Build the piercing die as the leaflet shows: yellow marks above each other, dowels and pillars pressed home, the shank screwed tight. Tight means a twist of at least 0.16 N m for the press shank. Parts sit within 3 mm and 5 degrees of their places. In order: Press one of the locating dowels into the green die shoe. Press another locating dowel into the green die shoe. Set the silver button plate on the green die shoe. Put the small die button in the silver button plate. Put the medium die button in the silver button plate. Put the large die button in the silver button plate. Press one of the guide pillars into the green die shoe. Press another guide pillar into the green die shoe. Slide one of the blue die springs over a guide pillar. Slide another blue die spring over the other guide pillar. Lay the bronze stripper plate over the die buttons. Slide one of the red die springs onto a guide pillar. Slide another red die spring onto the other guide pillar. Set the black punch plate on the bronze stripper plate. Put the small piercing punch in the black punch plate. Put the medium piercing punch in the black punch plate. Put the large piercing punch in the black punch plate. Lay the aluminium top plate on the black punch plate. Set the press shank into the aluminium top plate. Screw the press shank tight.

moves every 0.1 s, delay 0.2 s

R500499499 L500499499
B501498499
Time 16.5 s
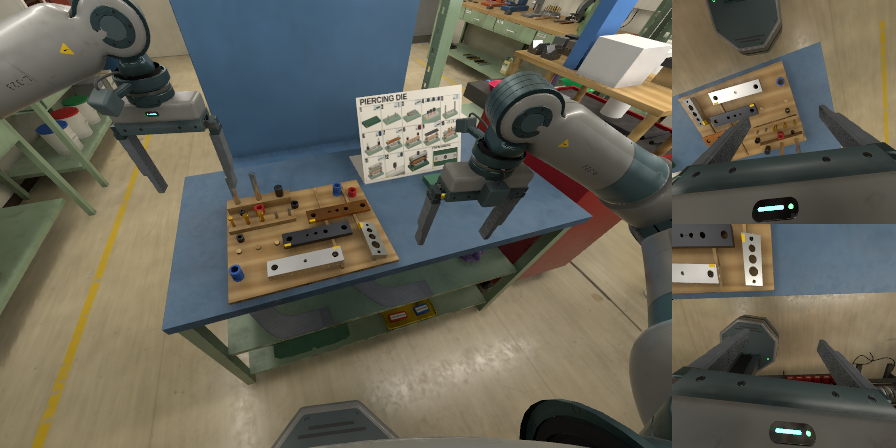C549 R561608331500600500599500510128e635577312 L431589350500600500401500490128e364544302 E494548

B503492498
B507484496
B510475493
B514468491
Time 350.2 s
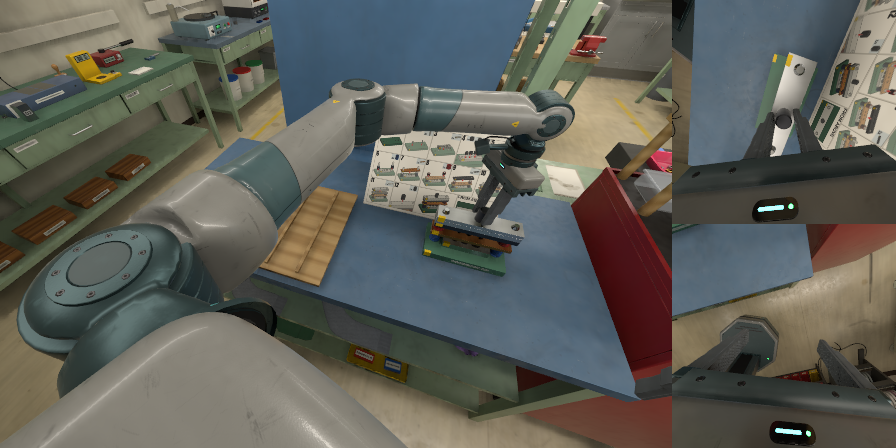C549 R617607252500600500574500433128e652575184 L595625362500600500485500599035e509558366 E542548

L498499500500427500500
L498499499500425500500
L498499499500424500500
L499499499500423500500
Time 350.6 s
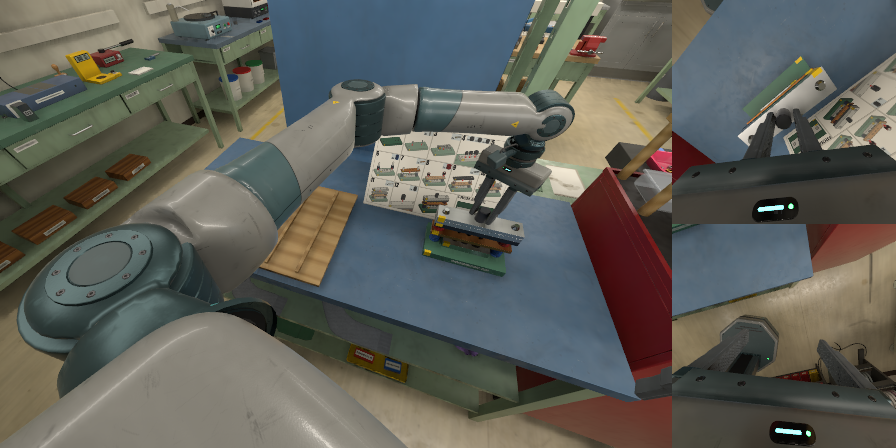C549 R617607252500600500574500433128e652575184 L595626362500600500424500565035e509559366 E542548

L499499500500423500500
L499499500500423500500
L498499500500423500500
L498499499500423500500
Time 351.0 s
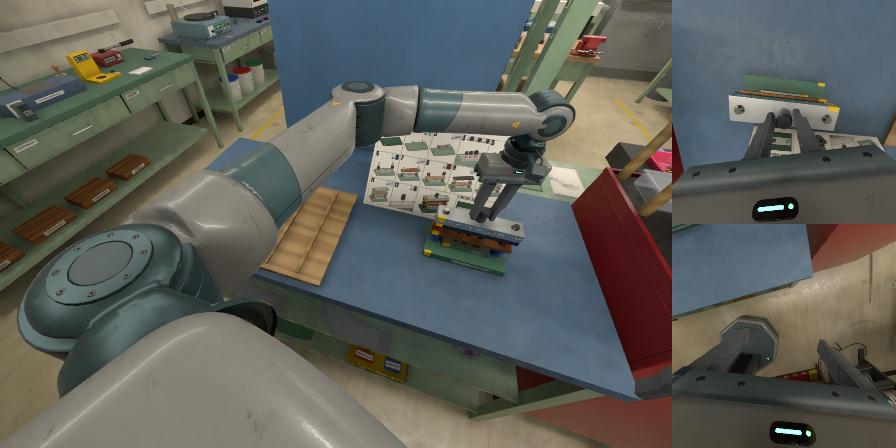C549 R617607252500600500574500433128e652575184 L595625362500600500401500488035e509559366 E542548

L498499499500423500500
L498499500500423500500
L498499500500423500500
L499499500500423500500
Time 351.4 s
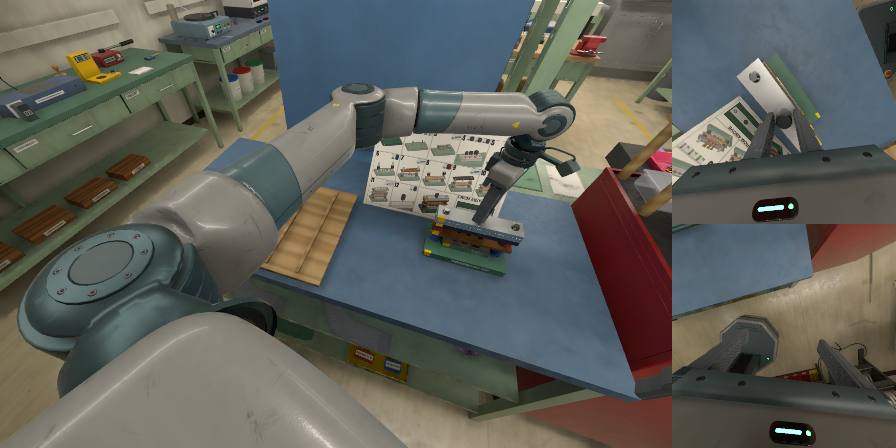C549 R617607252500600500574500433128e652575184 L595625362499600500441500419035e509560366 E542548

L499499500501422500500
L499499500501422500500
L498499499501423500500
L498499499500423500500
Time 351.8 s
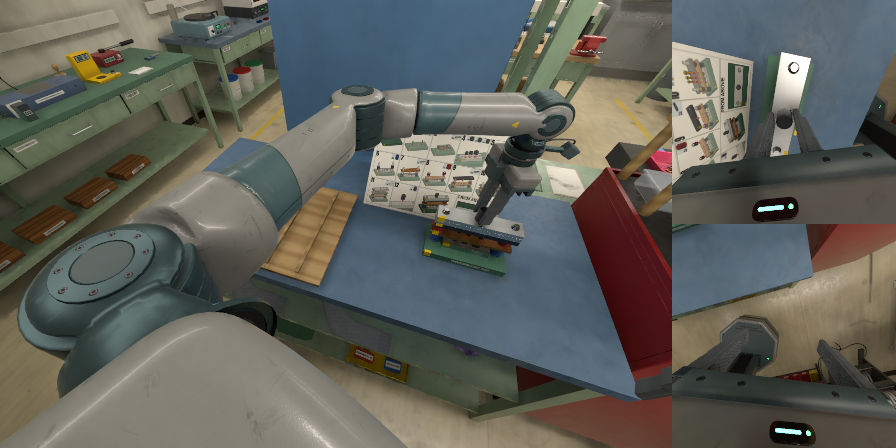C549 R617607252500600500574500433128e652575184 L595625362499600500519500402035e510561366 E542548

L498499500500423500500
L498499500500423500500
L499499500500423500500
L499499500500423500500
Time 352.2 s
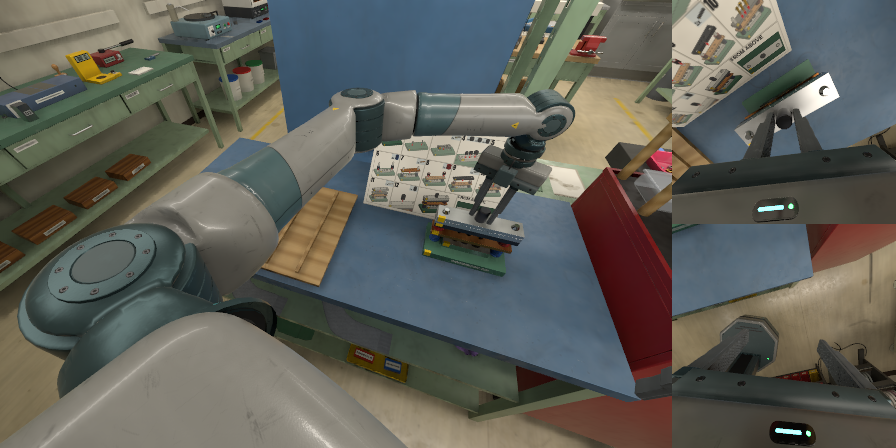C549 R617607252500600500574500433128e652575184 L595625362500600500585500447035e509562366 E542548

L499500500500423500500
L498500500500423500500
L498499499500423500500
L498499499500423500500
